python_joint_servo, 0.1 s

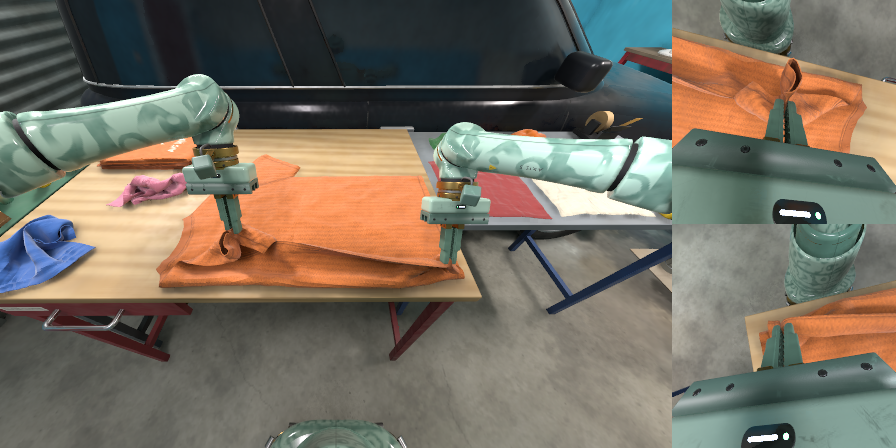R joints 106 39 -106 88 163 -125 92, 447 -228 863, -59 0 -80, 1 100 0, 3. L joints 107 38 -94 89 158 -129 99, 488 204 911, -40 -1 -92, 0 100 -1, 4. Torso joints 219. Base. Head 0 49. Camera 198 0 1250, 66 0 -75, 0 -100 0
right.servo_j([1.853, 0.688, -1.849, 1.542, 2.853, -2.186, 1.603])
right.gripper.move(0.003)
left.servo_j([1.867, 0.663, -1.642, 1.556, 2.754, -2.244, 1.729])
left.gripper.move(0.004)
torso.move(0.219)
base.move(0.000, 0.000, 0.000)
head.move(0.000, 0.850)

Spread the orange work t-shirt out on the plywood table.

right.servo_j([1.834, 0.669, -1.850, 1.508, 2.844, -2.187, 1.587])
right.gripper.move(0.000)
left.servo_j([1.826, 0.602, -1.667, 1.416, 2.785, -2.282, 1.672])
left.gripper.move(0.006)
head.move(0.000, 0.848)
